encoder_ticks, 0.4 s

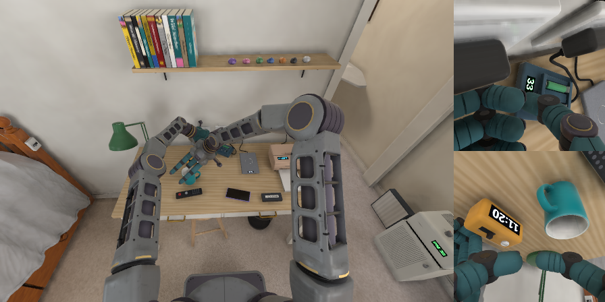R joints -8 48 12 99 -31 13 -103, 798 154 158, 37 44 -82, -79 61 -3, 17, tips 0 -24 208, 37 164 206, 0 21 211, -37 161 210. L joints 11 81 25 33 -7 55 69, 1020 37 53, 24 -59 -77, -28 -80 53, 0, tips 0 0 232, 37 -18 173, 0 -18 174, -37 -18 173. Torso joints 34. Camera 58 -3 988, 69 -3 -72, -5 -100 0
1952,2594,2180,3169,1691,2192,876,17,0,-24,208,37,164,206,0,21,211,-37,161,210,2179,2969,2337,2419,1966,2679,2832,0,0,0,232,37,-18,173,0,-18,174,-37,-18,173,34

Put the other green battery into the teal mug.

2015,2642,2225,3002,1707,2377,765,17,0,-25,208,37,164,206,0,21,211,-37,165,206,2177,2971,2334,2416,1964,2681,2833,0,0,-3,231,37,-18,174,0,-18,174,-37,-18,174,33
